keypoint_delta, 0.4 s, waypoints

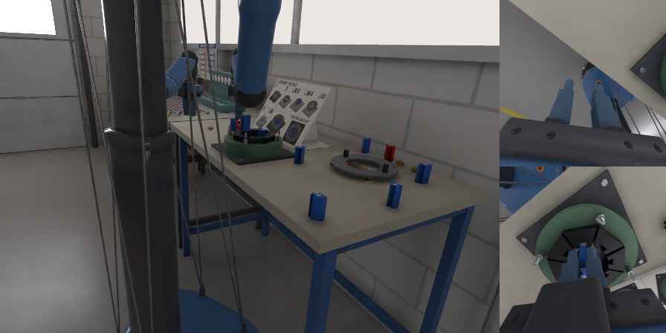R -34 251 1288, -1 100 0, -10 0 100, 14. L -253 270 1407, 0 100 0, 81 0 -58, 28. Base. Camera 402, 1 34 94, 100 -4 0

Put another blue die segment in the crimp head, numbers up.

R501503499500500506502500492 L500500500 B500500500
